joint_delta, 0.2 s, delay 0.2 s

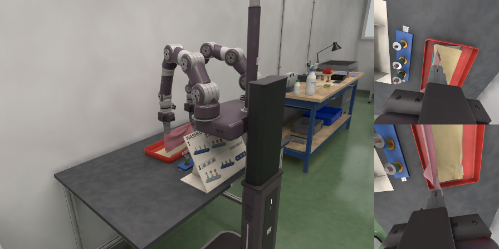R joints -10 38 28 92 1 23 -86, 449 -116 184, 0 1 -100, 100 10 0, 2. L joints -11 35 30 95 0 20 107, 433 119 186, 1 0 -100, 100 10 1, 2. Torso joints 911. Base. Camera -700 1060 761, 67 -66 -34, -71 -70 -4

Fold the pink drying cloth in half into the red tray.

R497504529521501449500501 L491508527516497452512501 B500500500
